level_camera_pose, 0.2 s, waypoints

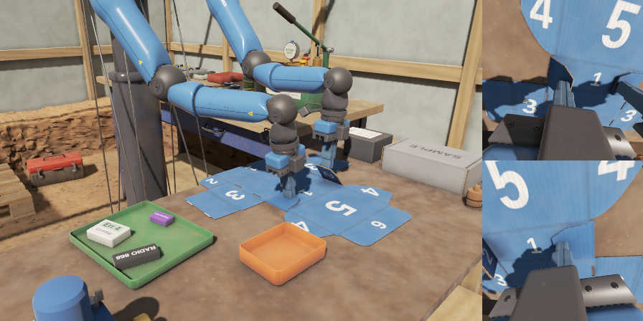R 121 418 857, 13 98 11, -76 17 -63, 0. L 237 377 953, -5 100 -4, -77 -6 -64, 0. Base. Camera 440, 0 36 93, 100 0 0
R530604464513598511424517437000 L559594488495600496423494436000 B500500500

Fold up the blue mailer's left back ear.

R530606464513599511424517437000 L555604484487599489424483437000
